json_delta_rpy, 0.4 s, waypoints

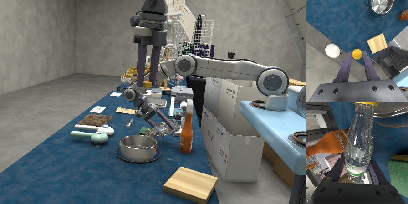R 657 -320 61, -74 9 -66, 59 -38 -71, 59. L 719 133 360, 5 -5 -100, -68 -73 0, 31. Camera 643 805 468, 8 -97 -24, -99 -10 7

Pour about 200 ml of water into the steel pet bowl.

{"right": {"position": {"x": 0.1, "y": 0.1, "z": 3.4}, "rotation": {"roll": -1.0, "pitch": 1.0, "yaw": 0.0}, "grip": 0.69}, "left": {"position": {"x": -0.1, "y": 0.0, "z": 0.1}, "grip": 0.32}}
